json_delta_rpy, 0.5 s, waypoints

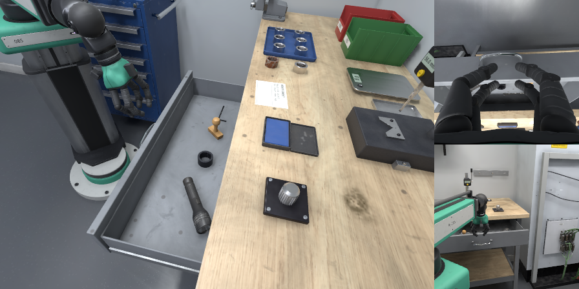R 594 189 144, 23 22 -95, -69 72 0, 29, tips 18 -23 147, 18 23 147, -18 23 147, -18 -22 147. Camera 1158 79 571, -55 40 -73, 54 84 6

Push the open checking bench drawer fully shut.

{"arm": {"position": {"x": -14.1, "y": -37.3, "z": -1.7}, "rotation": {"roll": -0.4, "pitch": 0.3, "yaw": 0.0}, "thumb": {"thumb_x": 0.0, "thumb_y": -0.2, "thumb_z": 0.1}, "index": {"index_x": 0.0, "index_y": -0.1, "index_z": 0.3}, "middle": {"middle_x": 0.0, "middle_y": -0.2, "middle_z": 0.2}, "ring": {"ring_x": 0.0, "ring_y": -0.3, "ring_z": 0.1}}}
